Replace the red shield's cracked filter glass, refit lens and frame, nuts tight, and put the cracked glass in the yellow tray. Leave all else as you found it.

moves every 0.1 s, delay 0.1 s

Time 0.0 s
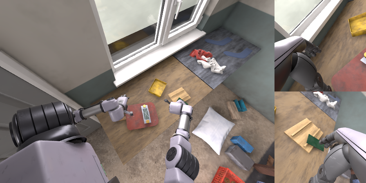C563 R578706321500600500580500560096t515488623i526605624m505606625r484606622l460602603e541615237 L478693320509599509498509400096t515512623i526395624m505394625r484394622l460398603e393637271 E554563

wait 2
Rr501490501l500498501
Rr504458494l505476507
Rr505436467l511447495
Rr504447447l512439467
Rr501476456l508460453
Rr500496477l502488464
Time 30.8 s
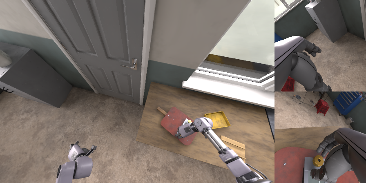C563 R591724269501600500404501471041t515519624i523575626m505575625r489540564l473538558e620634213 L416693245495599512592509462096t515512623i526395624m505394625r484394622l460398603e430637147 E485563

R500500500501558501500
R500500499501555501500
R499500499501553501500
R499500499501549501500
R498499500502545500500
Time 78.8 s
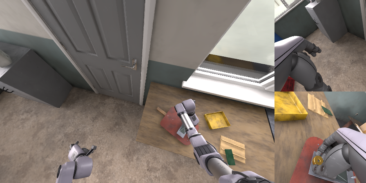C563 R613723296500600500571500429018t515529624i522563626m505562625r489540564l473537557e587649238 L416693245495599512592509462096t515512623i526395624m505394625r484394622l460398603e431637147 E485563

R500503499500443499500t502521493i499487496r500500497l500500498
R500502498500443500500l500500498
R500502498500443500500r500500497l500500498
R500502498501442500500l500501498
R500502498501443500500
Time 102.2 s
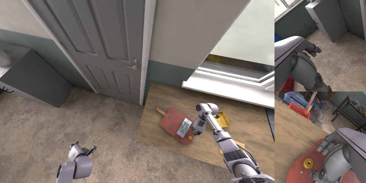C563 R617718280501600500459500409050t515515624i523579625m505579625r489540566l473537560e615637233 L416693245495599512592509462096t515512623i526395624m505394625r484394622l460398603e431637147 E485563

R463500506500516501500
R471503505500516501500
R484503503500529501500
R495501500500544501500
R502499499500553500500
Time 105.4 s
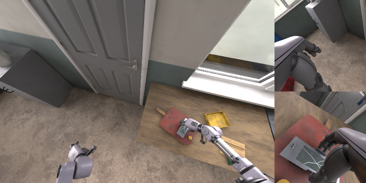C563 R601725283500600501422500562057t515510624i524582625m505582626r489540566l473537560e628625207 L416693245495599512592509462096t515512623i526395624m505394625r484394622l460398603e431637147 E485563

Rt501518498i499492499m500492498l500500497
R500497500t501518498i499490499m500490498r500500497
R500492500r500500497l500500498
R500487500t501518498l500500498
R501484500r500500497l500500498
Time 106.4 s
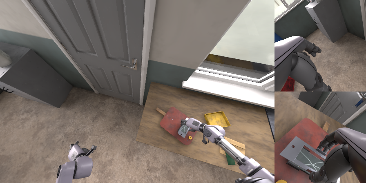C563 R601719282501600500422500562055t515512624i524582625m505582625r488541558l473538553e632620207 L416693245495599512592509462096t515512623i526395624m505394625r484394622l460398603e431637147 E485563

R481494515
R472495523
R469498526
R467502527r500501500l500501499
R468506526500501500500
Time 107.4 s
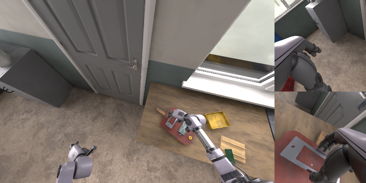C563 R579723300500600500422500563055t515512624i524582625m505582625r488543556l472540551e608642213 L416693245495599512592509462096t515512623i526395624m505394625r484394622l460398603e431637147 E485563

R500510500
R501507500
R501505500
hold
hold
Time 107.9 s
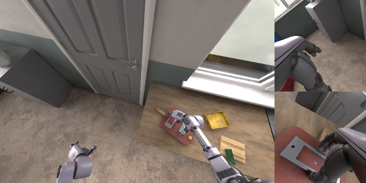C563 R579728300500600500422500563055t515512624i524582625m505582625r488543556l472540551e605644215 L416693245495599512592509462096t515512623i526395624m505394625r484394622l460398603e431637147 E485563

hold
Rt501509500i500495500m500495500
R500500500500501500500t499500500i500499500m500499500
Rt500499500i500501500m500501500
R500500500500499500500i500501500
R500499500500499500500t501500500i500501500m500501500
R500499500500501500500i500502500m500502500
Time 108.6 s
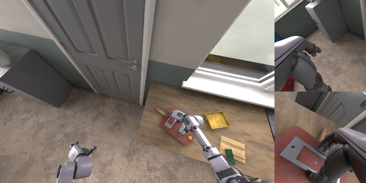C563 R579728300500600500422500563059t515510624i524583625m505583625r488543556l472540551e605644215 L416693245495599512592509462096t515512623i526395624m505394625r484394622l460398603e431637147 E485563

R500496500t500495500i500505500m500505500
R500492500t500493500i501506500m500506500r500498505l500499504
R500485500t500495500m500504500r500497506l501497505
R503480497i500502500r500498507l501498506
R516479487r500499505l500499505
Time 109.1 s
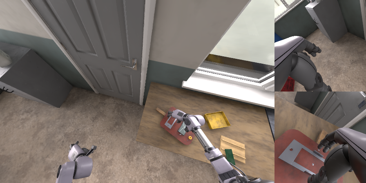C563 R579723300500600500423500564070t515504624i524589625m505589625r489541561l473538555e607643213 L416693245495599512592509462096t515512623i526395624m505394625r484394622l460398603e431637147 E485563

R531483475500499501500r500500504l500500504
R539491468
R540498467
R533504472501500501500t500501500r500500501
R524506480
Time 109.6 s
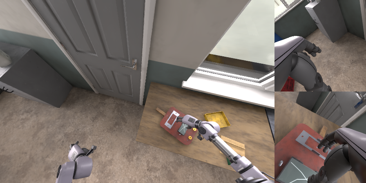C563 R596717286500600500422499563071t515504624i524589625m505589625r489540565l473537559e627626207 L416693245495599512592509462096t515512623i526395624m505394625r484394622l460398603e430637147 E485563

R513505489
hold
hold
hold
R500508500500499501500t500502500i500498500m500498500
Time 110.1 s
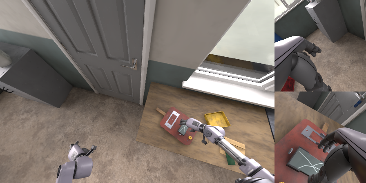C563 R601719283499600501422498563070t515504624i524589625m505589625r489540566l473537559e632620207 L416693245495599512592509462096t515512623i526395624m505394625r484394622l460398603e431637147 E485563

R500516500t500501500i500499500m500499500
R499518500t500506500i500497500m500497500r500500499
R499515501t500501500i500499500m500499500r500499500
R500511500t500502500i500498500m500499500r500499500
R500507500t500508500i500495500m500495500r500500499l500500499
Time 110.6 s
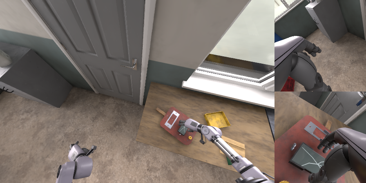C563 R600726283498600501422498562064t515508624i524587625m505587625r489540566l473537559e628626207 L416693245495599512592509462096t515512623i526395624m505394625r484394622l460398603e431637147 E485563

Rt500502500i500499500m500499500r500501500l500500501
Rt500499500
Ri500501500r500500501l500500501
hold
Rt500502500i500498500m500498500
Rt500506500i500495500m500494500
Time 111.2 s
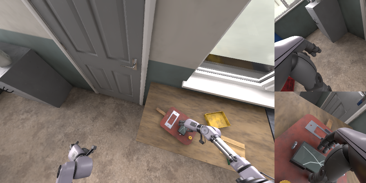C563 R600727283498600501422498562062t515508624i524585625m505586625r489540566l473537560e626627207 L416693245495599512592509462096t515512623i526395624m505394625r484394622l460398603e431637147 E485563

R501500499499500499500t500509500i499492500m500491500
Rt500504500i500495500m500495500
R500500500500500500500t500504500i500495500m500495500
Rt500501500i500499500m500499500
Rt501505499i500498499m500497499r500500498l500500498
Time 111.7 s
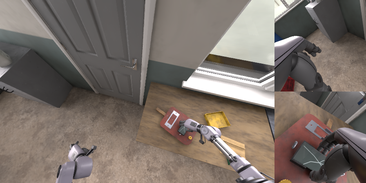C563 R601727283499600501422499562049t515514625i523578625m505578626r489540566l473537560e626627207 L416693245495599512592509462096t515512623i526395624m505394625r484394622l460398603e431637147 E485563

Ri500498500m500498499r500500497
Rt500506499i500497500m500497499l500500497
Rr500500497
Rr500500497l500500498
Rl500500498
hold
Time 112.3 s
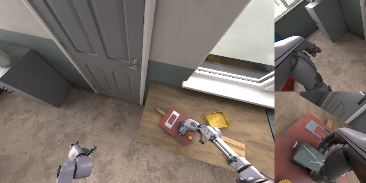C563 R601727283499600501422499562048t515515624i523578625m505578625r489540562l473537557e626627207 L416693245495599512592509462096t515512623i526395624m505394625r484394622l460398603e431637147 E485563

R500499500r500501498l500501498
R500497500
R500495500
R500493500
R500490500
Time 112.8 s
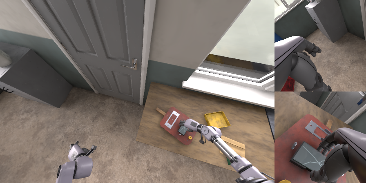C563 R601726282499600501422499562048t515515624i523578625m505578625r488541559l473538554e627626207 L416693245495599512592509462096t515512623i526395624m505394625r484394622l460398603e431637147 E485563

R500487500
R501486500
R500488500
R500493500
hold
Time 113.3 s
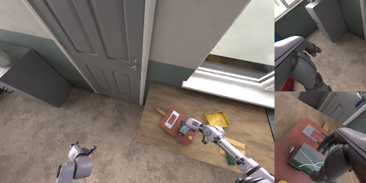C563 R601720283499600501422499562048t515515624i523578625m505578625r488541559l473538554e632621207 L416693245495599512592509462096t515512623i526395624m505394625r484394622l460398603e430637147 E485563

hold
R492497507500505500500
R482493515500511500500
R472493522500515499500
R467496526500518499500
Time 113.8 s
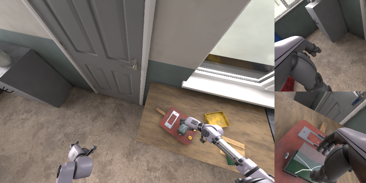C563 R597718285499600501427499568048t515515624i523578625m505578625r488541559l473538554e629623205 L416693245495599512592509462096t515512623i526395624m505394625r484394622l460398603e431637147 E485563

R465501528501519499500
R467505527501518499500
R472509523501516499500
R479510517500516499500
R490507508500527499500
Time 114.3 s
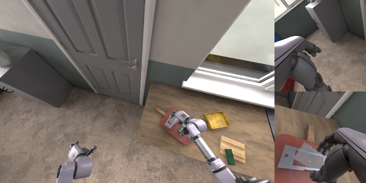C563 R581719299500600501452499588048t515515624i523578625m505578625r488541559l473538554e605642203 L416693245495599512592509462096t515512623i526395624m505394625r484394622l460398603e431637147 E485563

R497503502501541500500
R499501499501549500500
R499500499501552500500
R499500501501551500500
R499500500501548500500
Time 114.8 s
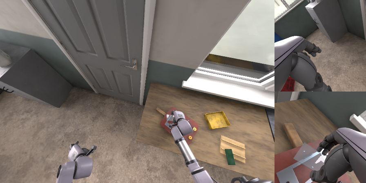C563 R578721301500600500521500598048t515515624i523578625m505578625r488541559l473538554e583649199 L416693245495599512592509462096t515512623i526395624m505394625r484394622l460398603e431637147 E485563

R500500500501531499500t501506500r500501500l500501499
hold
hold
hold
hold
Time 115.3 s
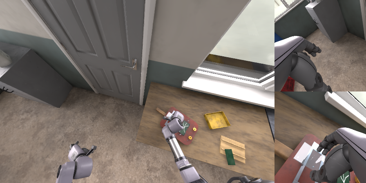C563 R578721301501600502562498578048t515515624i523578625m505578625r488542559l472539553e572652203 L416693245495599512592509462096t515512623i526395624m505394625r484394622l460398603e431637147 E485563

hold
R500505500
R499510500
R499511501500499500500
R500510500
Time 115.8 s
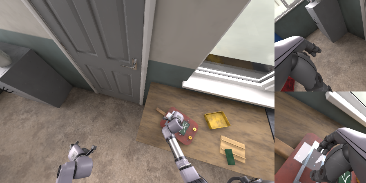C563 R578723301501600501562498578048t515515624i523578625m505578625r488542559l472539553e572652203 L416693245495599512592509462096t515512623i526395624m505394625r484394622l460398603e431637147 E485563

R501507500
R500504500
R500502501
hold
R500500500
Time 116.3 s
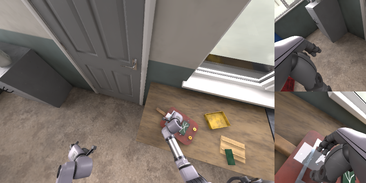C563 R578726301501600501562498579048t515515624i523578625m505578625r488542559l472539553e572652204 L416693245495599512592509462096t515512623i526395624m505394625r484394622l460398603e431637147 E485563

hold
Rt500504500
R500500500500501500500t500501500i500499500m500499500
Rt500499500i500501500m500501500
hold
R500499500t500499500i500502500m500501500
Rm500501500
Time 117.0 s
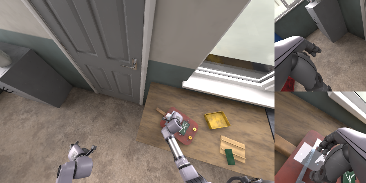C563 R578726301501600501562498578050t515514625i523579625m505579625r488542559l472539553e572652204 L416693245495599512592509462096t515512623i526395624m505394625r484394622l460398603e431637147 E485563

R500499500t500497500i500503500m500503500
R500497500t500495500i501506500m500506500r500499502l500499502
R500493499r500499504l500499504
R500489499r500499505l500499504
R502485498500502500500i500501500r500499504l500499504
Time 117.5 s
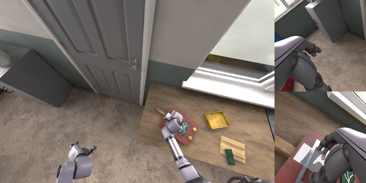C563 R578725301501600501562498578060t515510625i524584626m505584625r488541561l473539555e572652204 L416693245495599512592509462096t515512623i526395624m505394625r484394622l460398603e431637147 E485563

R512484491499508500500r500499503
R523485482499513500500
R530490476499516500500l500500501
R532495474499517500500r500500501
R531500475499518500500
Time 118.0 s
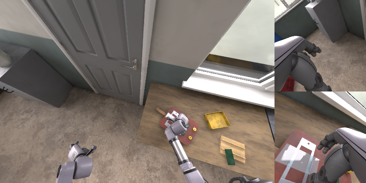C563 R586717294501600500574499567062t515508625i524585626m505585625r489540565l473538559e577650199 L416693245495599512592509462096t515512623i526395624m505394625r484394622l460398603e430637147 E485563

R530503476499517499500
R525505480499514499500
R518506485499513499500
R509504492500526499500
R502502498500542499500
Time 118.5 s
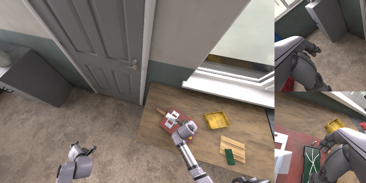C563 R600719283501600499590499543062t515508625i524585626m505585625r489540566l473538559e586647195 L416693245495599512592509462096t515512623i526395624m505394625r484394622l460398603e430637147 E485563

R499501502500550500500
R499500502500551499500
R500499500500550499500
R499499500500548499500
R500499501499530499500
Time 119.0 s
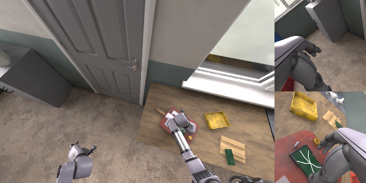C563 R601719282501600500592499460062t515508625i524585626m505585625r489540566l473538559e580652213 L416693245495599512592509462096t515512623i526395624m505394625r484394622l460398603e431637147 E485563

R500500501499512500500
hold
R500500500499500500500
hold
hold
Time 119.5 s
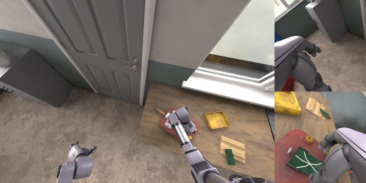C563 R601719282502600498578498437062t515508625i524585626m505585625r489540566l473538559e581652220 L416693245495599512592509462096t515512623i526395624m505394625r484394622l460398603e431637147 E485563

R500509500501500501500
R500517501
R501518500
R500515500
R500511500
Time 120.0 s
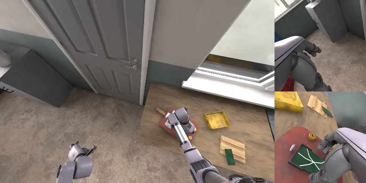C563 R601724283501600499578499437062t515508625i524585626m505585625r489540566l473538559e580653222 L416693245495599512592509462096t515512623i526395624m505394625r484394622l460398603e431637147 E485563

R500507500
hold
hold
hold
Rt500503500i500497500m500497500
Rt500507500i499493500m500493500
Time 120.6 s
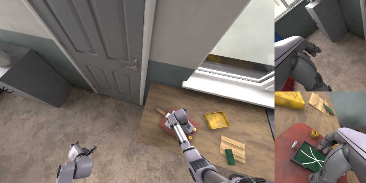C563 R601728283501600499578499437062t515508625i524585626m505585625r489540566l473538559e579653222 L416693245495599512592509462096t515512623i526395624m505394625r484394622l460398603e431637147 E485563

R501501499t500510500i499490500m500490500
Rt500510500i500495500m500495500
Rt501504500i500495500m500496500
R500501499499500499500t501501500i500499500m500499500
Rt501505499i500497499m500497499r500500497l500500498
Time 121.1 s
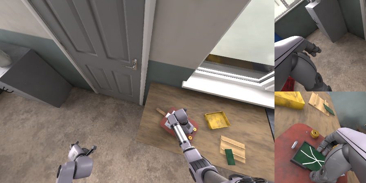C563 R601728283501600499578499437049t514513625i523577626m505577625r489540566l473538559e580653222 L416693245495599512592509462096t515512623i526395624m505394625r484394622l460398603e431637147 E485563

hold
Rt501507499i500497499m500497499r500500497l500500497
Ri500497500r500500497
Rt500506500r500500497l500500498
Rl500500498
Rr500501498
